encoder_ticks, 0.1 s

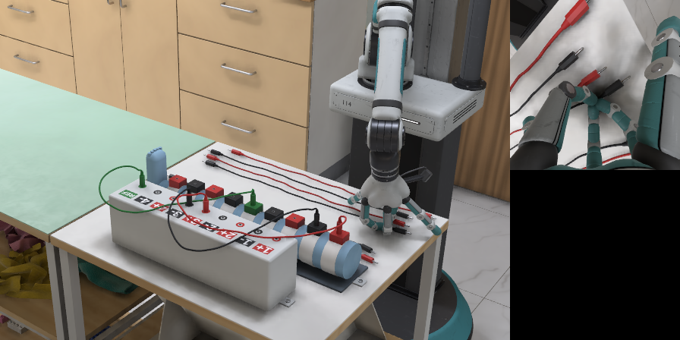R joints -28 34 108 6 47 24, 470 238 3, -17 0 -99, 99 -2 -17, 0, tips 0 -8 135, 111 -36 131, 5 5 135, -6 4 136, -109 -35 133. Torso joints 608. Base. Camera 1972 957 1006, -72 -52 -46, -59 81 1
1733,2435,3276,2115,2581,2325,0,0,-8,135,111,-36,131,5,5,135,-6,4,136,-109,-35,133,608,0,0,2048

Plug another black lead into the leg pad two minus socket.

1733,2429,3278,2115,2587,2325,0,0,2,128,104,-34,136,-1,-1,130,1,-1,130,-102,-33,138,608,0,0,2048
